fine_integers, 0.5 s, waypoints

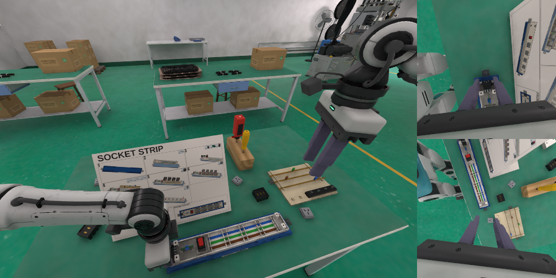R 350 -341 1102, 0 0 -100, 91 -42 0, 42. L 332 61 839, 0 1 -100, 100 1 0, 40. Base. Camera 154 -21 1388, 77 -19 -61, -24 -97 0
35043,-34104,110231,-26495,-16874,-51,4170,33240,6084,83851,-22007,-22304,-41,3970,0,0,0

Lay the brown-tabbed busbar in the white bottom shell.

40401,-38802,101937,-25026,-18990,-58,2070,33506,9977,90896,-22004,-22296,-30,3969,-1,7,5
